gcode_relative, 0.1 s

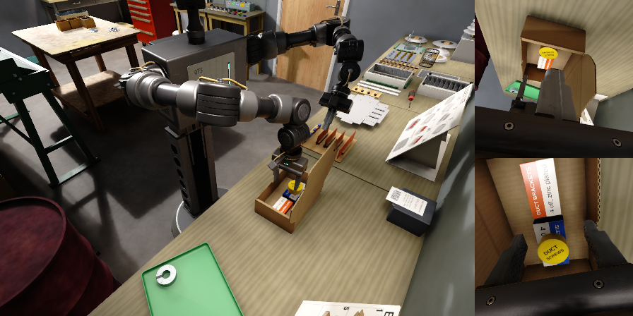R 526 -9 117, 1 0 -100, -98 -22 -1, 68. L 499 242 219, 10 -57 -82, 99 17 0, 0. Base. Camera 862 -543 776, -55 50 -66, 68 73 -1

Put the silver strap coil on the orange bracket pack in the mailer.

T1 G91 G1 X-1.2 Y-28.2 Z0.1 A0.0 B-0.5 C1.5 S70.7
